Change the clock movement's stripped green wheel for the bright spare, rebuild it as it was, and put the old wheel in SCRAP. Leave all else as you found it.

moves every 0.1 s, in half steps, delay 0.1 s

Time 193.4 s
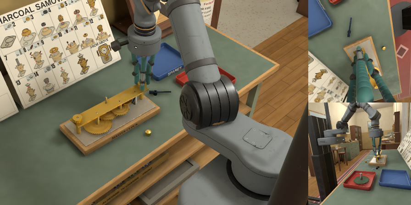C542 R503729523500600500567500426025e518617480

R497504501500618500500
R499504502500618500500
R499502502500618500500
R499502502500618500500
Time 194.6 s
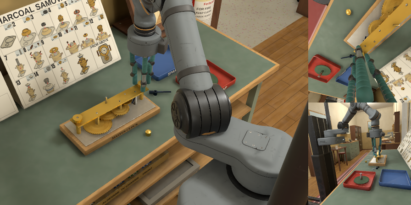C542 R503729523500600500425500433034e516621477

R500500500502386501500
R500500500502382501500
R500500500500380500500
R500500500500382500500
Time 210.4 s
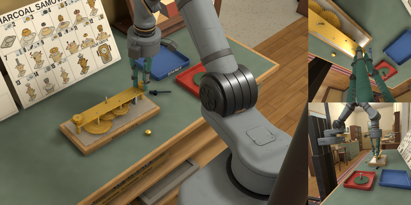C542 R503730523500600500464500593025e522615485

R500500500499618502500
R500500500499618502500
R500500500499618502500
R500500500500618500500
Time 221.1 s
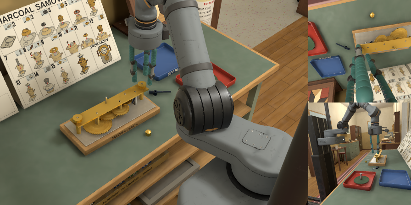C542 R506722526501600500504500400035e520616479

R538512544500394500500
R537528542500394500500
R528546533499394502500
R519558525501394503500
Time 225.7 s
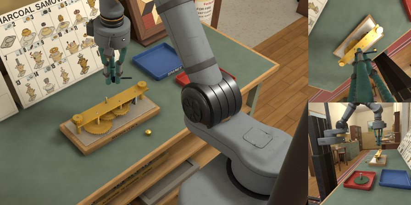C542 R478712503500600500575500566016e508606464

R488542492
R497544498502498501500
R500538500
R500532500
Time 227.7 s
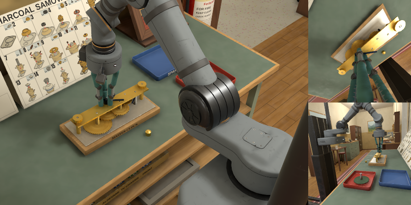C542 R475730501500600500575500566018e502615469

R500498500
R500482500
R500464500
R503450499
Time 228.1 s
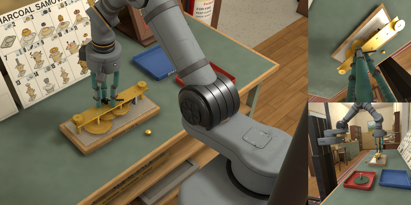C542 R475726501500600500575500567034e503612468

R512450496
R538476487
R563506477500498500500
R581530472
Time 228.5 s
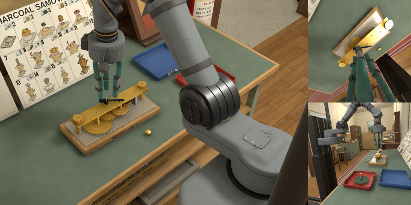C542 R481721499500600500575500567034e509606465

R592542467
R592550467
R585556470
R567558475498498499500
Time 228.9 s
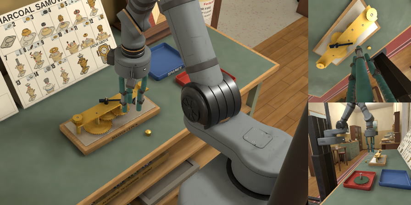C542 R502732492499600500574500567034e516605469

R547554483
R528544490
R513532494
R504516498
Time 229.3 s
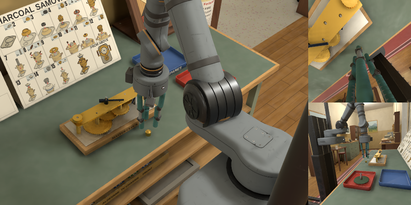C542 R509742489500600500573500568034e516611476

hold
hold
R500518500
R501536503
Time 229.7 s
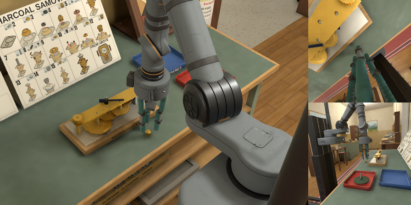C542 R510744489500600500573500568034e516612477

R501538503
R499530502500500500477
R501518498
hold
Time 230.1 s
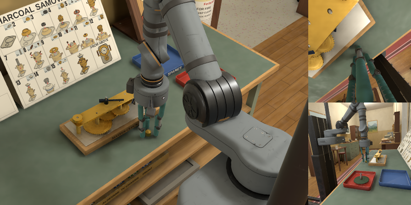C542 R510750489500600499574500568029e514618481

R500500500
hold
hold
R497484501
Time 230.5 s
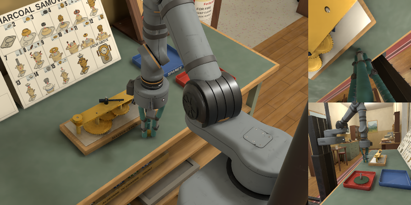C542 R510750489500600500574500568017e514618481

R494464501500500500490
R482444505
R465428513
R445422521
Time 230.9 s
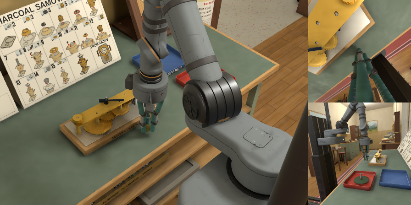C542 R507741490500600500574500568016e515609473

R432422527
R425424529
R421428532
R418436532
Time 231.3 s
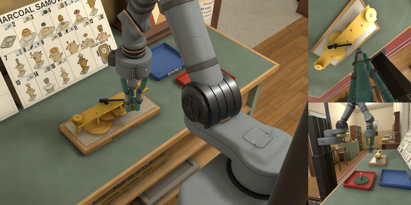C542 R492724496501600500574500568016e512604465

R421446529
R437470523
R457498517
R479524510
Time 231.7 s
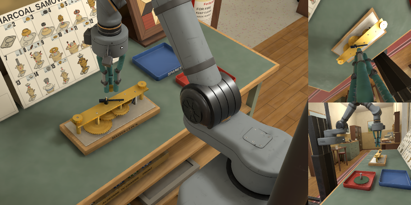C542 R478715501501600500574500568016e507607465

R492538504
R499538502
R500530500
R501522498
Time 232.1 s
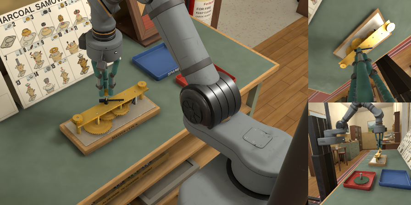C542 R476722502501600500574500568016e504611468

R500516500
hold
hold
hold
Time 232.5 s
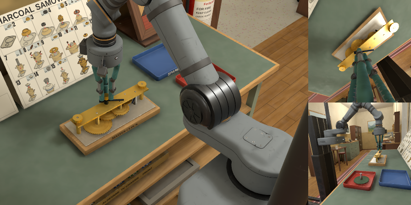C542 R476725502500600500574500568016e504612468

R500506500
R500512500
R500514500
R500514500
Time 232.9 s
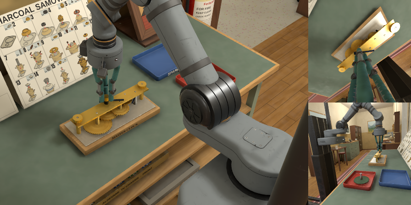C542 R476726502500600500574500568016e503613469

R499520502
R499522502
R499522502500498500500
hold
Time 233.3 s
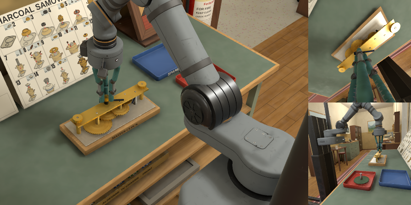C542 R476727502500600500573500568016e503613469

hold
R499516502
R499508502
R499502502
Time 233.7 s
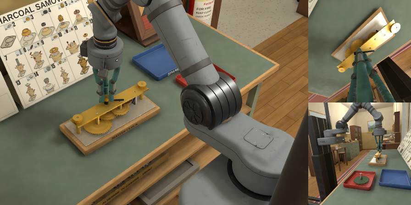C542 R476727502500600500573500568016e504613469

R499498502
hold
hold
R499498502500500500516
hold
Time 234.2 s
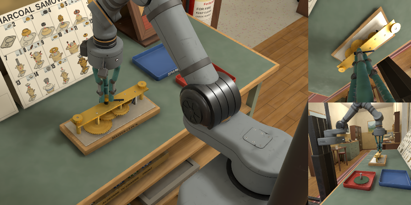C542 R476727502500600499573501568017e504613469

R497500501503500499500
R499500497
R501486498
R503468499
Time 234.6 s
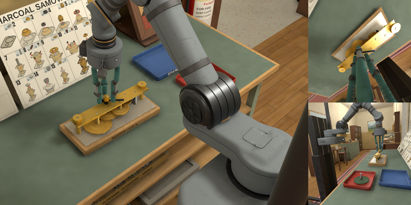C542 R476725502500600500573500568032e504612468

R507450493
R514436483500500500528
R533436462
R551444445498500499500
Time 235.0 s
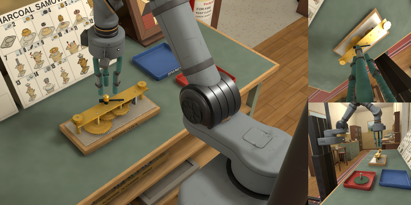C542 R479713498500600501573500568040e510603461

R559456436
R560468435
R550480442e533470447
R541488453
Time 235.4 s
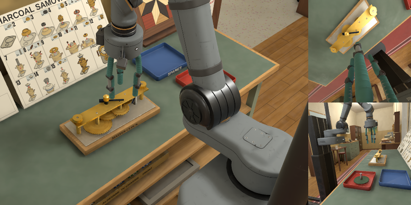C542 R492705485499600501573500568060e520593449

R529494467
R518498481
R508500491
hold
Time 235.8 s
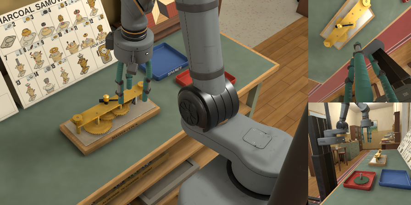C542 R496704480500600500573500568060e523591444

hold
hold
hold
hold
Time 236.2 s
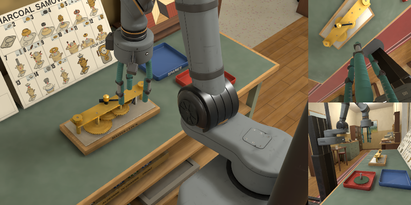C542 R496704480500600500573500568060e523591444

hold
hold
hold
hold
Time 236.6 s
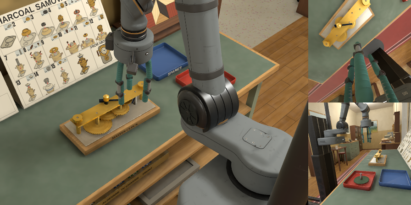C542 R496704480500600500573500568060e523591444

hold
hold
hold
hold
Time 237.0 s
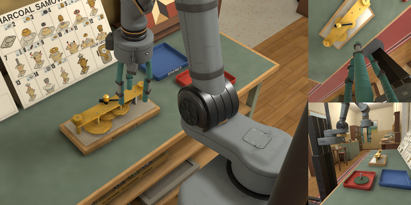C542 R496704480500600500573500568060e523591444

done
